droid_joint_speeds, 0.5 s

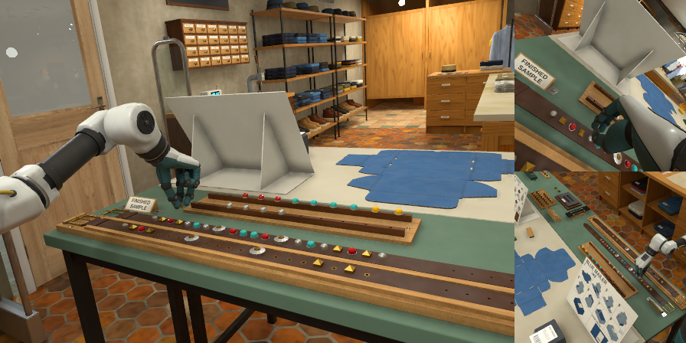R joints 7 31 105 28 -72 7, 485 -375 63, 2 0 -100, 100 3 2, 4, tips 15 36 124, 24 54 126, 6 56 125, -10 42 58, -22 41 52. Torso joints 418. Base. Camera -116 -975 343, 81 52 -27, 52 -85 -10

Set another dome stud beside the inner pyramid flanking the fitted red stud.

[-0.69, 0.65, 0.35, 0.22, 0.48, 0.46, 1.00, 0.000, 0.000, 0.000, 0.000, 0.000, 0.000, 0.000, 0.000, 0.000, 0.000, 0.000, 0.000, 0.000, 0.000, 0.000, 0.000, 0.000, 0.000, 0.000]
